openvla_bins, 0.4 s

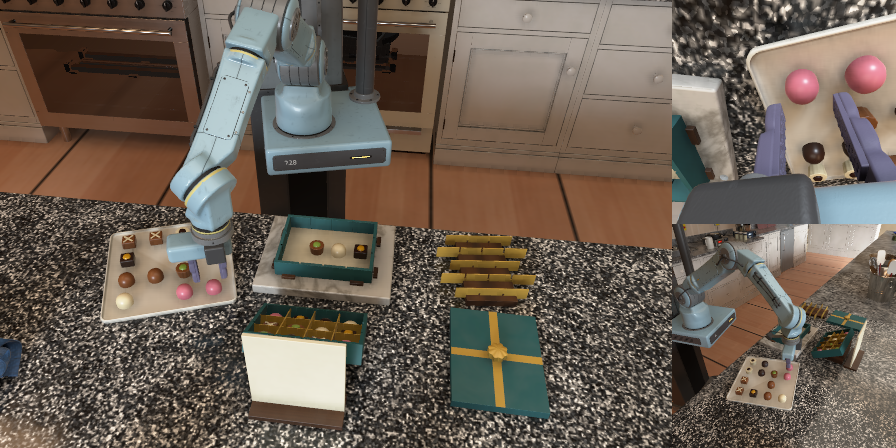R -207 84 999, 0 76 65, -98 14 -16, 36. Base. Camera 761, 0 -76 -65

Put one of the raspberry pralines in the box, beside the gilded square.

128 133 132 128 128 128 127 128 128 128
